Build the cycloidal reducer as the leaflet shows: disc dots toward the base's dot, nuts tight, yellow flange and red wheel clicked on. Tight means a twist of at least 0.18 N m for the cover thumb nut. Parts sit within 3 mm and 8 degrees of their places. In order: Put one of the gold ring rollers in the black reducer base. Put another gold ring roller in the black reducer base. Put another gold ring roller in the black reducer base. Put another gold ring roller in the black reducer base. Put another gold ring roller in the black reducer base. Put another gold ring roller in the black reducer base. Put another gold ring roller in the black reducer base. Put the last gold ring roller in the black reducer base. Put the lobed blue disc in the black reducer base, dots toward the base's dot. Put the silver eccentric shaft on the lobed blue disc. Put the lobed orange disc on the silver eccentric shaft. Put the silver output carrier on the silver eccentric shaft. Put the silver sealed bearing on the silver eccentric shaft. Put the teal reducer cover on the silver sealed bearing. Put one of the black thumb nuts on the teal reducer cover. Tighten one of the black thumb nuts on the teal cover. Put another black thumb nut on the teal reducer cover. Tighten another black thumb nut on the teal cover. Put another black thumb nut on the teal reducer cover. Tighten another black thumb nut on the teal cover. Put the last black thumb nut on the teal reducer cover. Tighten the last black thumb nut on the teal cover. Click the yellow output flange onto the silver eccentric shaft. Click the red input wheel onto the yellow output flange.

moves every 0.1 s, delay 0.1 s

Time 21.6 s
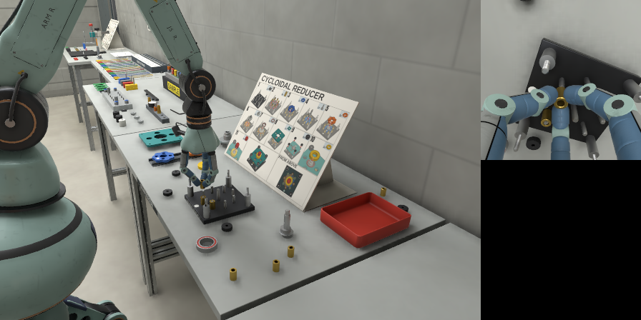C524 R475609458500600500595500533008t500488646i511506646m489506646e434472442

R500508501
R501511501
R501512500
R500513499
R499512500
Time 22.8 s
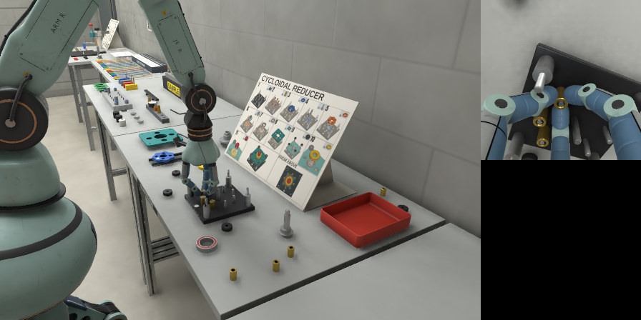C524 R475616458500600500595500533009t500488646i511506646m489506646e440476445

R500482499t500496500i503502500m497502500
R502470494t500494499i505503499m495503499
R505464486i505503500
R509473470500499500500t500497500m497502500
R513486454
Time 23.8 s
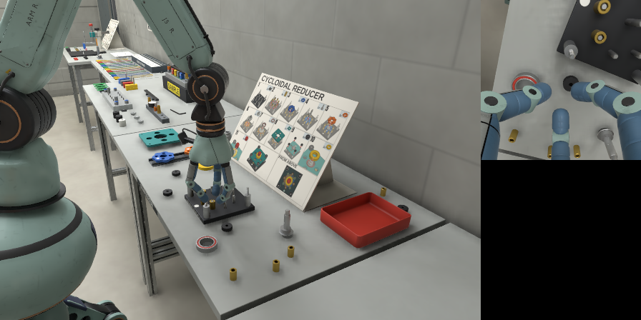C524 R486602425500600501594500534023t500481646i517510647m483509646e434469429

R515506445499499500500
R515507444
R515508446
R513513453
R511518463499499500500
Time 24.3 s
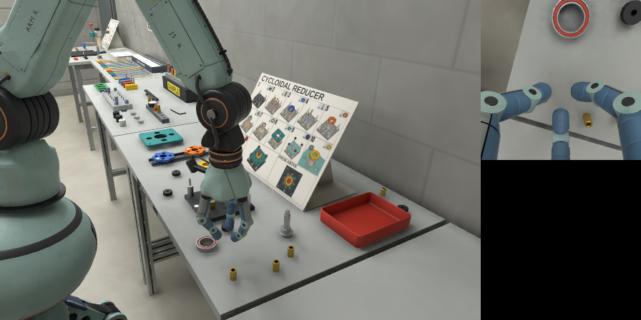C524 R494605398500600501594500535023t500481646i517510647m483509646e444474417

R507520478
R503518491
R500511497499500499500
hold
hold
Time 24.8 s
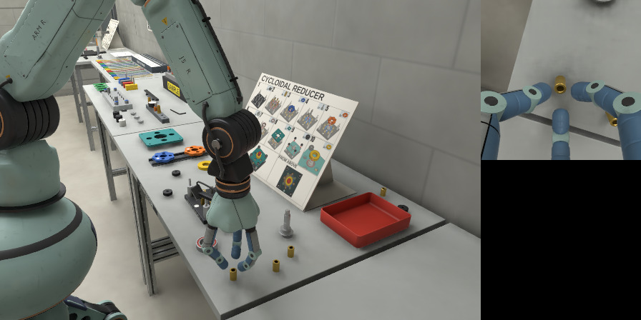C524 R497614387500600501593500536023t500481646i517510647m483509646e452481410

hold
R500506501
R500512501
R500514501
R500512501
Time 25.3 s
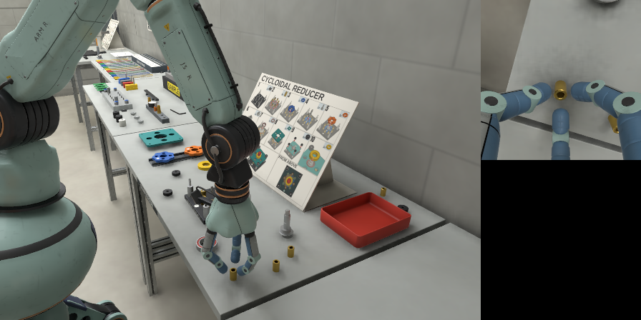C524 R497617387500600500593500536023t500481646i517510647m483509646e454482409

R500507500
R500502500
hold
R500500500
Rt500505500i496498500m504498500
hold
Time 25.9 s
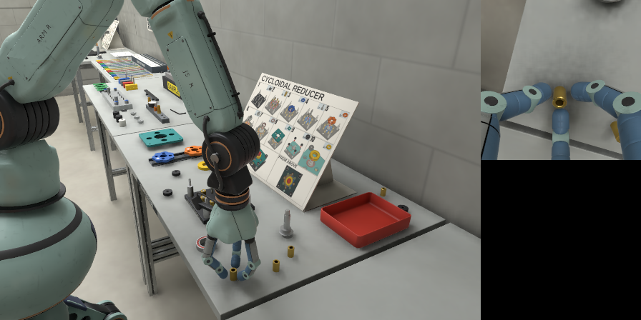C524 R497619387500600500593500536023t500481646i517510647m483509646e456484409

Rt500505500i496497500m504498500
Rt500505500i496497500m504498500
Rt500505500i496497500m504498500
Rt500505500i495498500m504498500
Rt500502499i496498498m504498498
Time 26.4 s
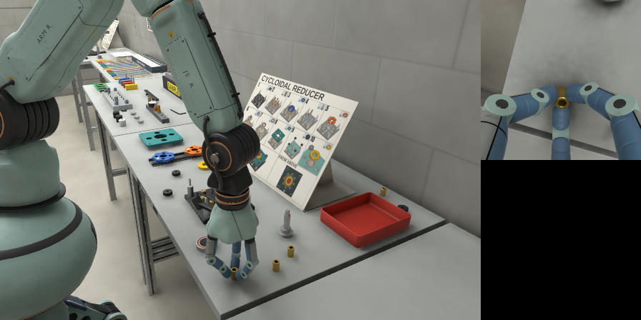C524 R497619387500600500593500536011t500488647i513507647m488507647e456484409

Rt500505496i491495494m509495494
Rt500509494i486492491m514492491
Rt500510494i486493491
R500499500
R500491501i487494492
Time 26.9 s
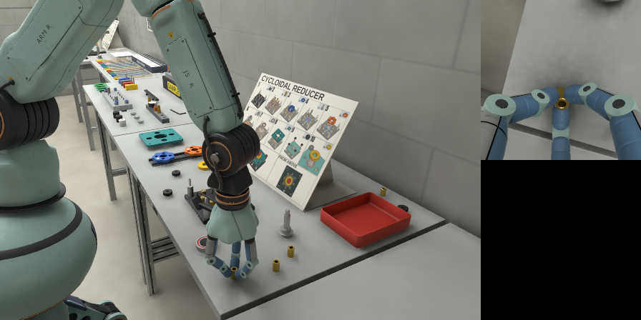C524 R497619387500600500593500536009t500489646i511506646m489506646e456484409

R500481503t500509496
R497472513i487494493
R495468525
R493476540
R491486551500499500500
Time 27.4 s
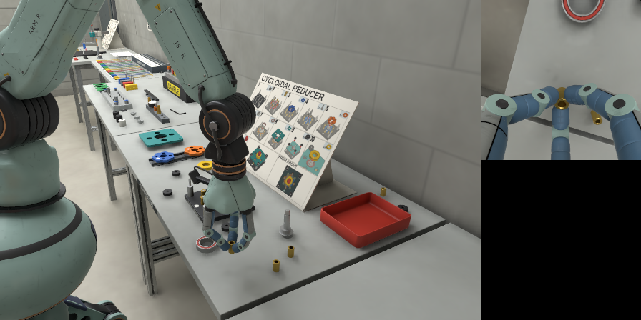C524 R495607395501600500593499536009t500489646i511506646m489506646e448477414

R490492556
R489494557
R490494557
R490494557
R489495558501499501500
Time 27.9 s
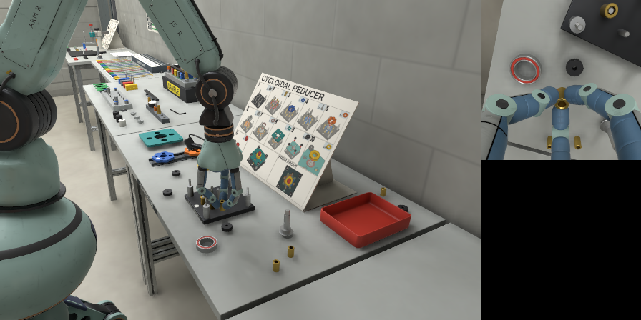C524 R489602426501600499593500537009t500489646i511506646m489506646e438471428

R490495558
R490495557501499500500
R490498555
R491507549
R493516539
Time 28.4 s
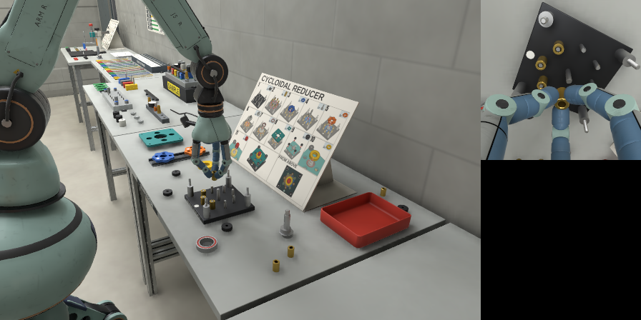C524 R482601456500600499592500538009t500489646i511506646m489506646e432470438

R497520524
R499519510
R500512502
hold
R500500500
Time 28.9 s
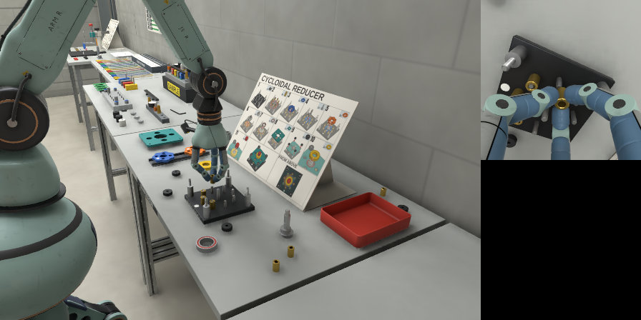C524 R481609465500600499592500538009t500489646i511506646m489506646e437474445

hold
hold
R499503499
R497507498
R498510498
R499513499
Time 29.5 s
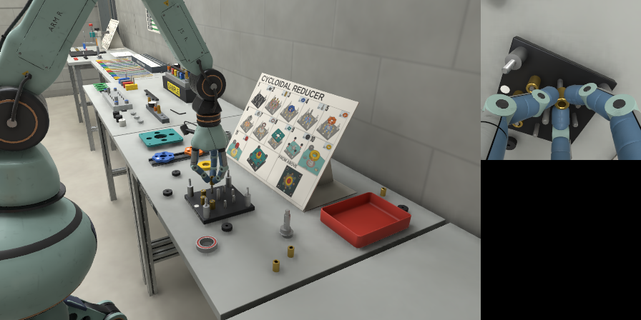C524 R480610464500600500592500538009t500489646i511506646m489506646e437475445

R500514500
R500512500
R500507500
hold
hold
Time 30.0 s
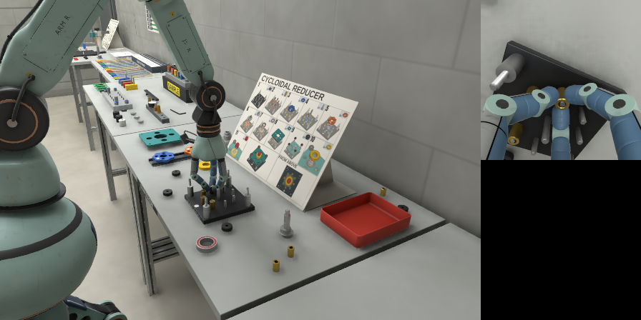C524 R480616464500600500592500538009t500489646i511506646m489506646e441478447

R500500500500499500500t500507496i490496495m510495494
R500498500t500502499i497498498m504498498
R501490499t500499500i501500500m499500500
R503481496t500497500i503501500m497501500
R510473486500498500500t500495500i504503500m496502500
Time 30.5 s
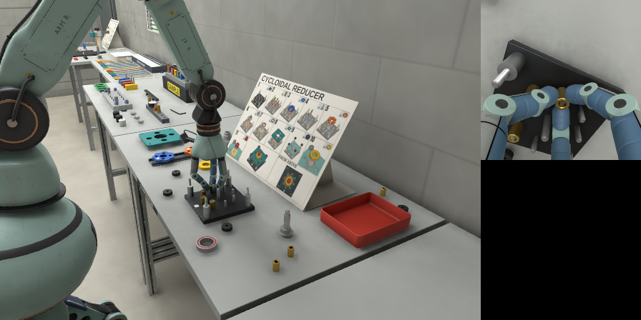C524 R480616464500600500592500539010t500489646i512506646m488507646e440477446

R519472474500495500500t500493500i504503500m495503500
R528483462500493500500i503502500m497502500
R534496455500492500500
R537502451499492500500
R537504450499492500500
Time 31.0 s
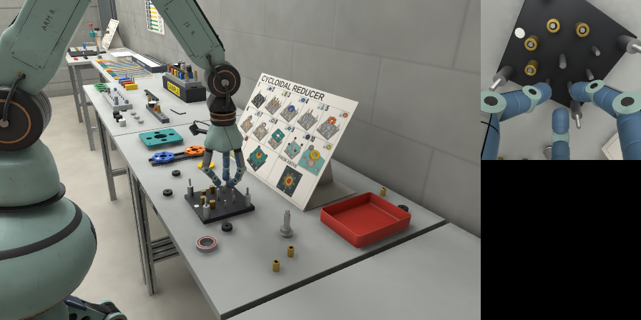C524 R492604448500600501588499548023t500481646i517509646m483509646e440474437

R536504450499491500500
R537504450499491500500
R538504451499492500500
R536505452499492500500
R533508455499492499500
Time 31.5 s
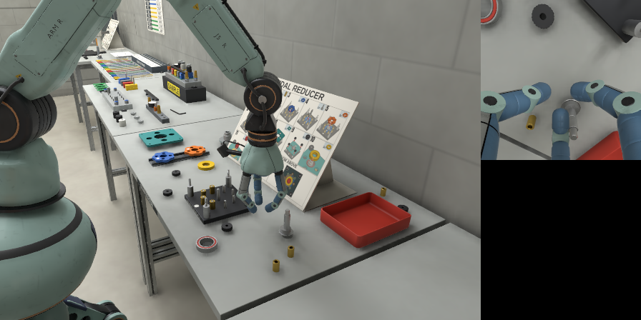C524 R513606422499600501579500561023t500480646i517510646m483509646e453482426

R529511461499493499500
R520515474
R510517487500498499500
R503511496
hold
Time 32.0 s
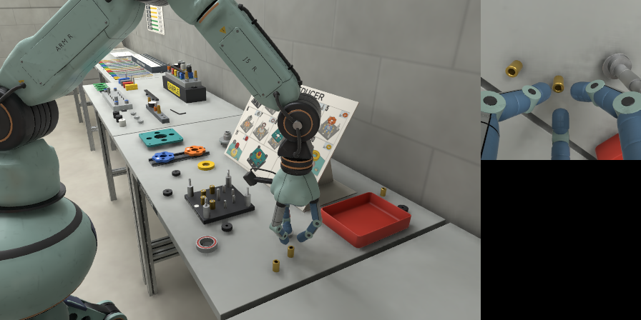C524 R527612405500600501572500569023t500480646i517510646m483509646e464492417

R500500500499500500500
R500500501
hold
hold
hold
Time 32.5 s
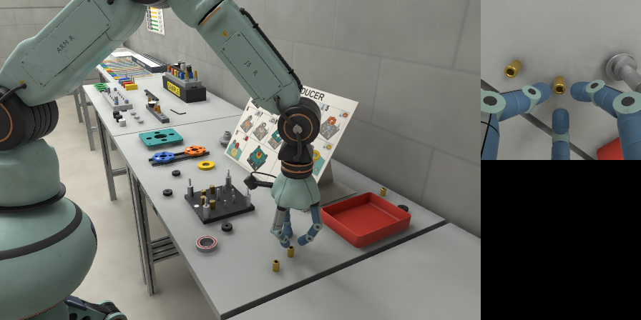C524 R527613404500600500572500569023t500480646i517510646m483509646e464492417

R500506499
R499512499
R499514499
R500512500
R500508500
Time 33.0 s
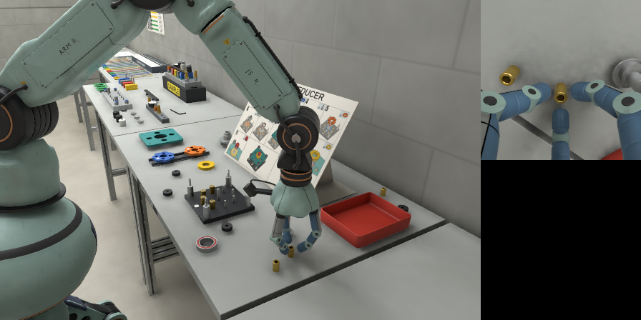C524 R526618404500600500572500569023t500480646i517510646m483509646e466494417

hold
hold
hold
Rt500504500i496498500m504498500
hold
Rt500504500i496498500
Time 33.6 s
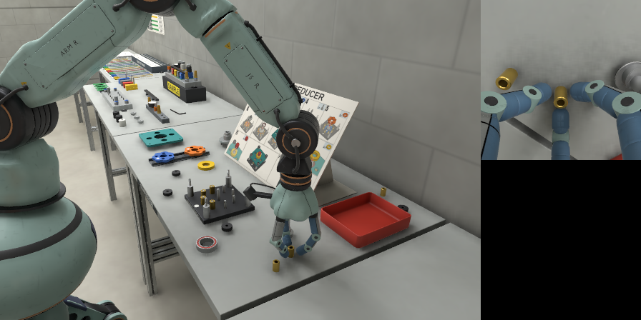C524 R526619404500600500572500569020t500482646i516509646m485509646e467496417

Rt500504500i496498500m504498500
Rt500504500i496498500m504498500
Rt500504500i496498500
Rt500500499i499499499m501499499
Rt500504497i494496496m506497496
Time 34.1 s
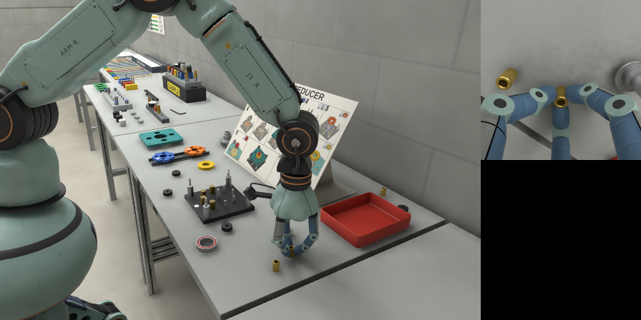C524 R526619404500600500572500569011t500487647i512507647m488507647e467496417

Rt500508496i489493493m511494493
Rt500510495i486493492m513493492
R500494500m512493493
R500484501i487493493
R496474506i488493493
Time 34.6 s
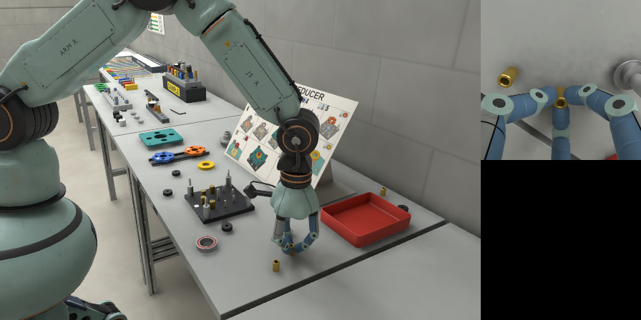C524 R527617404500600500572500569009t500488645i511506646m490506645e466495417

R490464516
R482467530
R474478543500499500500
R470490550
R469494554501499501500
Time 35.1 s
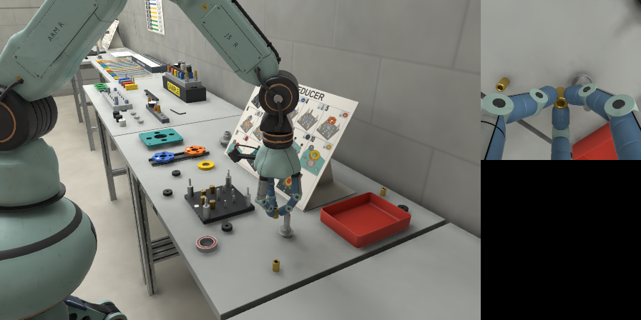C524 R517603419501600500572500570009t500488645i511506646m490506645e455483424

R469495553501498501500
R469495553
R468495554
R468495554501499501500
R471501549
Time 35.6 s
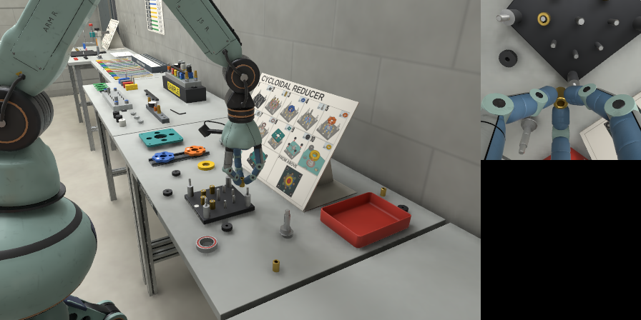C524 R499600448501600500570500571009t500488645i511506646m490506645e442475436

R474512543501499500500
R481519532
R490521517
R497517505
hold
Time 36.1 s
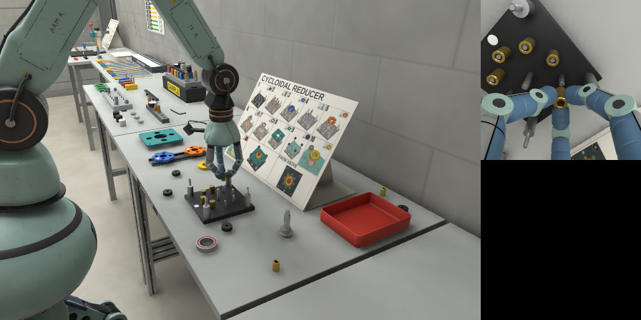C524 R488608465500600500569500572009t500488645i511506646m490506645e439476444

R500501500
hold
hold
R501504500
R501508500
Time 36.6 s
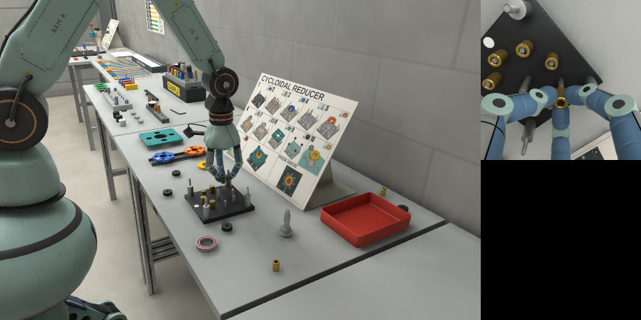C524 R488609465500600500569499572009t500488645i511506646m490506645e440477445

R500511500
R500512500
R500513500
R500512500
R500507500
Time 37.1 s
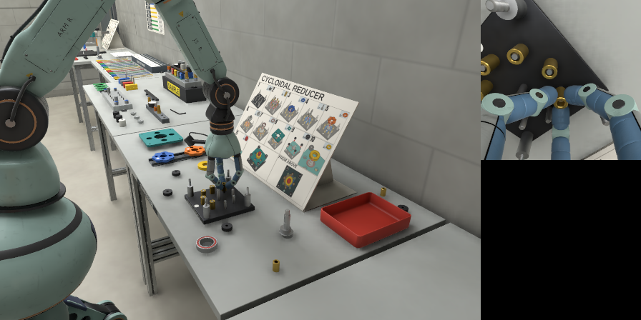C524 R488615465500600500569500572009t500488645i511506646m490506645e444480447

hold
hold
R500500500500499500500t500507497i491494495m508494496
R500499500t500502499i497498498m503498498
R500490500t500499500i501501500m499501500
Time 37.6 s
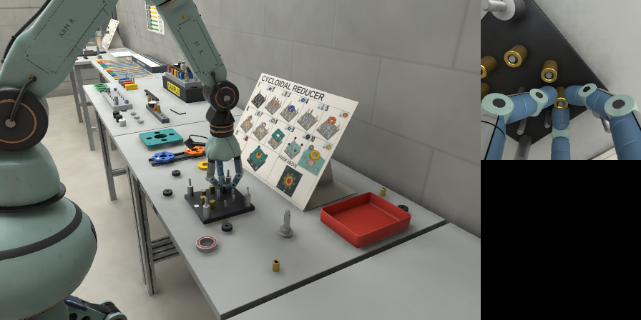C524 R489616465500600501569499573009t500487646i511506646m489506646e445481447

R501479498t500497500i503502500m498502500
R504467489500499500500t500496500i503502500m497502500
R509464477500497500500
R516478460499495501500i503502500m497502500
R521496447499494501500t500498500
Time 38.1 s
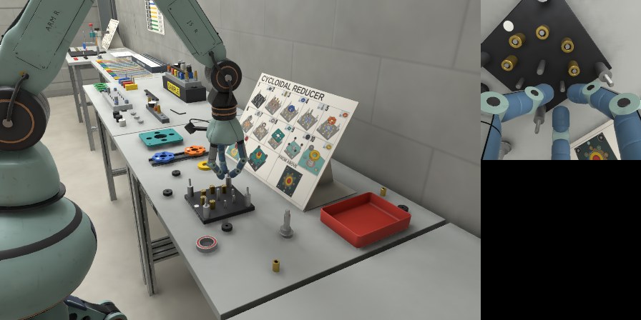C524 R491602458501600501566499575017t500483646i514508646m486508646e438474441

R524507441499493500500m498501501
R524509441499492500500t500498501i501501501m498501501
R522510441499492500500
R522510440499493500500
R523511440499493500500
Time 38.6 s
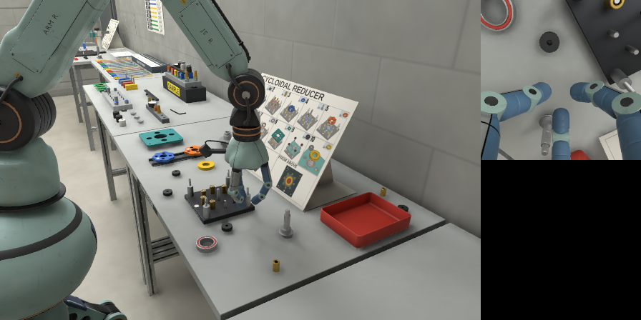C524 R504606426500600501555500583023t500480647i516510647m484510647e447477430

R523511442499493500500
R522511445499493499500
R519511451499494499500
R514511463499496500500
R509510477499497500500
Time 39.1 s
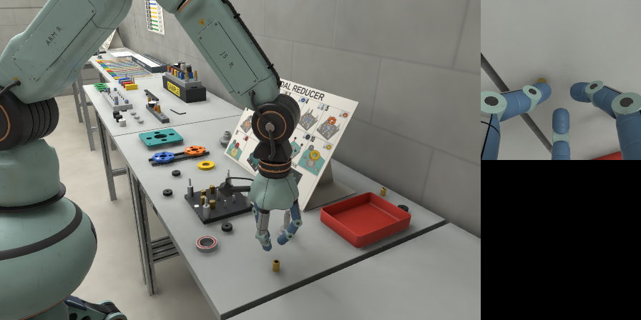C524 R516611397499600501545500589023t500480647i516510647m483510647e458486416

R505506490
R502503497
R500501500
hold
R500501500
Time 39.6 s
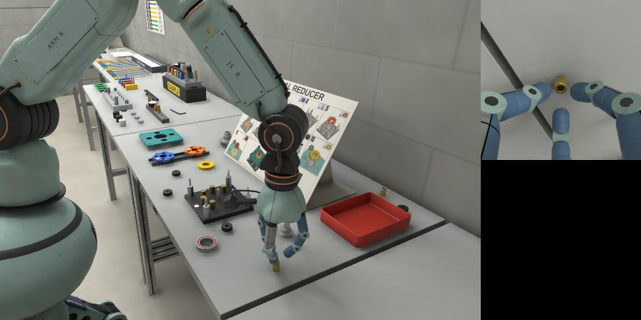C524 R518613393500600500543500590023t500480647i516510647m483510647e461489412

R499506500
R498511500
R498514501
R499513500
R500507500
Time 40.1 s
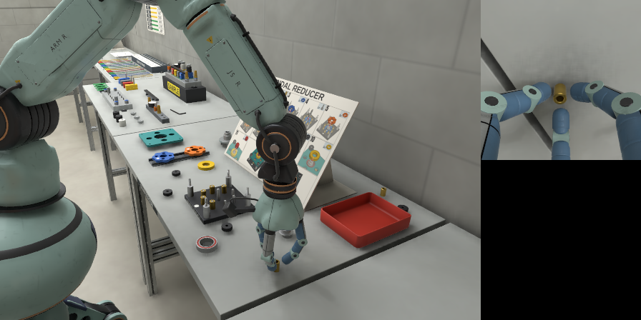C524 R518618393499600500543500590023t500480647i516510647m483510647e463491412

hold
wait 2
Rt500506500i495497500m504497500
hold
Rt500506500i495497500m504497500
Rt500506500i495497500m505498500
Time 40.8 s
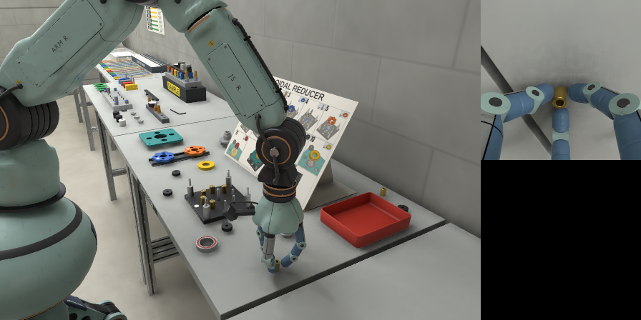C524 R518619393500600500543500590016t500484647i514508647m486508647e464492412

Rt500506500i495497500m505498500
Rt500502499i496498498m503499499
Rt500505496i491494494m508495495
Rt500509494i486492490m513492491
R499496503t500511494i486492491m514492491
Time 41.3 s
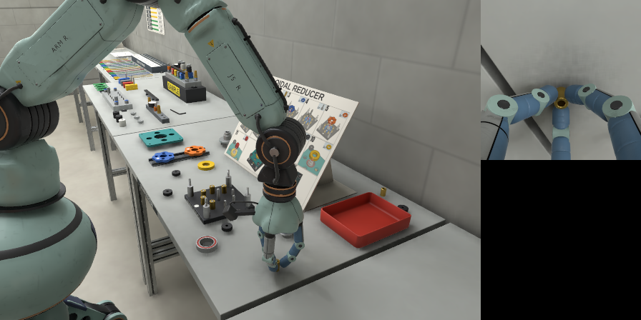C524 R518619393500600500543500590010t500488647i511506647m488507647e464492412

R496488508500499500500
R490484520500497500500
R482485535500494500500
R476487548500492500500
R473490554500491500500
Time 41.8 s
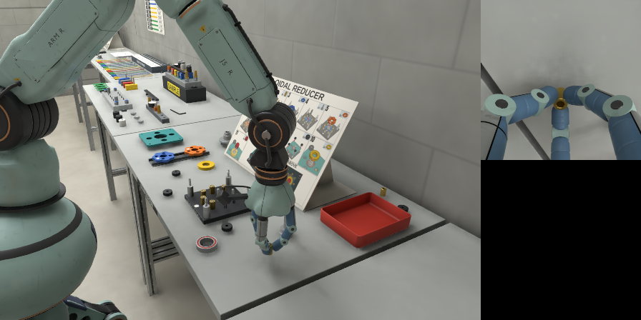C524 R513614402500600500539500592008t500488646i510506646m488506646e458486417

R472491555501490500500
R472491557501490501500
R473492555501491501500
R474494552501491500500
R479497542501493500500
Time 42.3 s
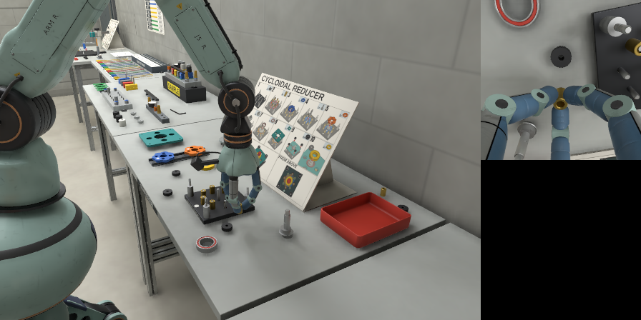C524 R497609432500600500522500598008t500488646i510506646m488506646e446476432

R485501529501495501500
R492503516501497501500
R497502507
hold
hold
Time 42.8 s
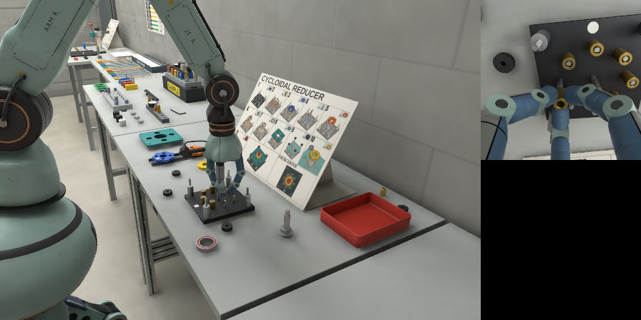C524 R490609446500600500514500599008t500488646i510506646m489506646e441475437

hold
R501504499
R501507498
R501510499
R500513500
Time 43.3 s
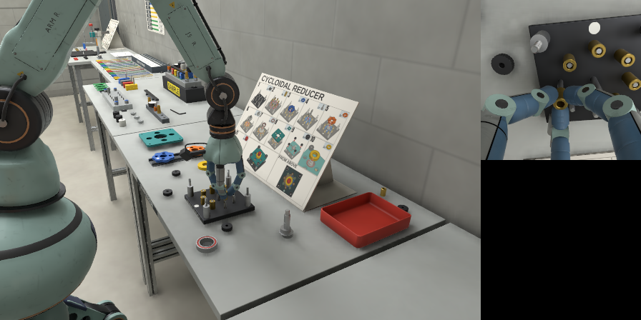C524 R490610445500600500514500599008t500488646i510506646m489506646e443476437

R500514500
R500512500
R500507500
hold
hold
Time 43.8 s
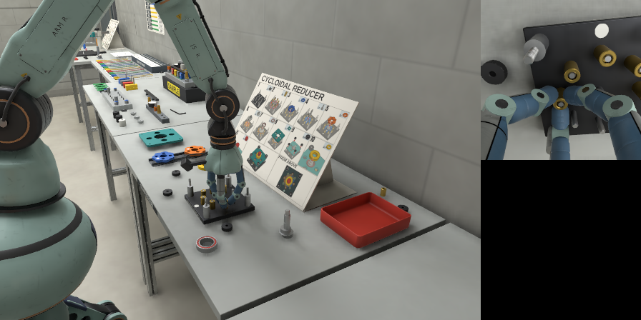C524 R490616445500600500514500599008t500488646i510506646m489506646e447479438

Rt500508496i490495495m510494494
R500499500500499500500t500503498i497498498m503498498
R500490500t500499500i501500500m499501500
R500479500t500497500i503501500m498502500
R500467500t500495500i504502500m496502500
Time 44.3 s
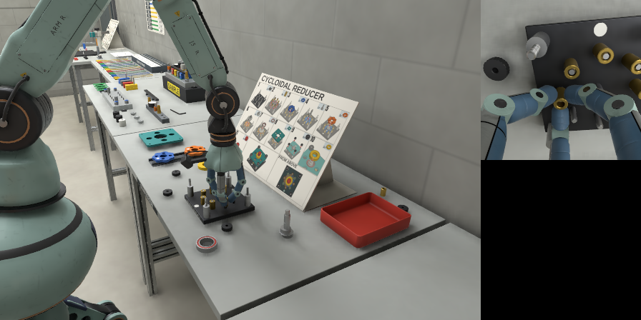C524 R490613445500600500513499599012t500487647i511506647m487507647e446478438

R500461500t500494500i505503500m495503500
R500466500t500496500m497502500
R501475500m499501500
R501488500i501501500
R500497500
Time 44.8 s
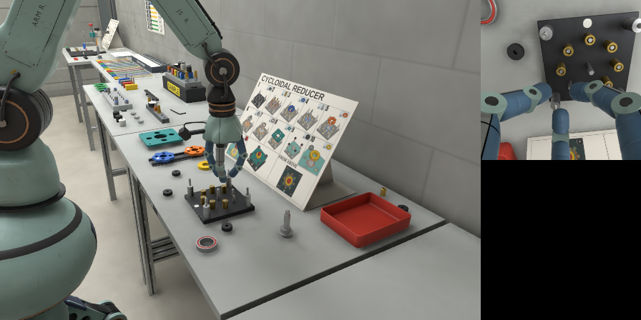C524 R490597445500600501513499599022t500481646i516509647m483509646e434470435

hold
R500500500499500500500
hold
hold
B501500500
B508496500
